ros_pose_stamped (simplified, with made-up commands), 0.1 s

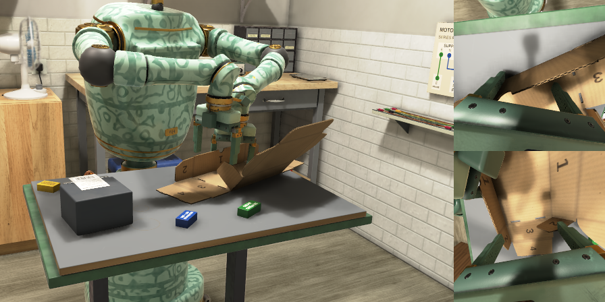R 481 -186 104, -6 1 -100, 100 -2 -6, 110. L 435 -50 33, -7 -4 -100, 69 72 -7, 96. Base. Camera 1217 -1135 453, -57 77 -27, 80 60 4
right_pose: {position: {x: 0.4812, y: -0.1858, z: 0.1036}, orientation: {x: -0.714, y: -0.699, z: 0.018, w: 0.022}}
right_gripper: {position: 0.1100}
left_pose: {position: {x: 0.4352, y: -0.0502, z: 0.0333}, orientation: {x: -0.372, y: -0.928, z: 0.029, w: 0.025}}
left_gripper: {position: 0.0958}
base: {forward: 0.0000, left: 0.0000, turn_left: 0.000}

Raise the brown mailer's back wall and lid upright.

right_pose: {position: {x: 0.4638, y: -0.1863, z: 0.0825}, orientation: {x: -0.715, y: -0.699, z: 0.016, w: 0.018}}
left_pose: {position: {x: 0.4362, y: -0.0501, z: 0.0211}, orientation: {x: -0.369, y: -0.928, z: 0.048, w: 0.038}}
left_gripper: {position: 0.0961}
base: {forward: -0.0001, left: 0.0000, turn_left: 0.000}
